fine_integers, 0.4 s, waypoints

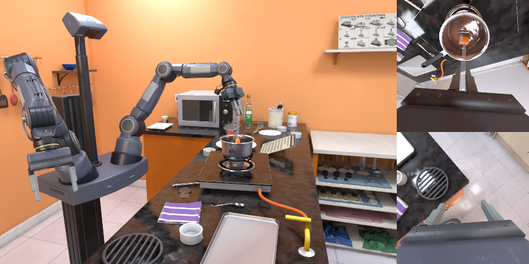R 408 -445 1071, 40 -15 -91, -34 -94 0, 88. L 582 396 1185, 42 -12 -90, 27 96 0, 12. Base. Camera 1171 -870 1430, -53 81 -24, 84 54 -1
40796,-44548,107052,29465,-5187,6538,8807,58239,39579,118471,3695,26654,-883,1183,0,0,0

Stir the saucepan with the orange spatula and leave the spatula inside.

40884,-44462,107064,29459,-5175,6543,8807,58821,42815,118340,3682,26673,-907,0,0,-1,6
